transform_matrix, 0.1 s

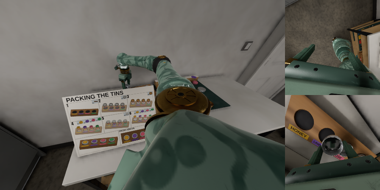R 424 -635 110, 0 1 -100, -1 -100 -1, 65. L 360 309 330, 0 0 -100, 0 -100 0, 110. Base. Head -70 39. Camera 85 -81 535, 27 -73 -63, -94 -34 0
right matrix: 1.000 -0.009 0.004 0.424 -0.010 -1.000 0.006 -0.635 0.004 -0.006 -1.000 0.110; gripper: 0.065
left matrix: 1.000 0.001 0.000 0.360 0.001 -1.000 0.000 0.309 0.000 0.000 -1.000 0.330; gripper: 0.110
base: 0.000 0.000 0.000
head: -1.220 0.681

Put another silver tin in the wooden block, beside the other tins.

right matrix: 1.000 -0.009 0.009 0.463 -0.009 -1.000 0.001 -0.617 0.009 -0.001 -1.000 0.110; gripper: 0.060
left matrix: 1.000 0.001 0.000 0.360 0.001 -1.000 -0.001 0.309 0.000 0.001 -1.000 0.329
head: -1.218 0.681
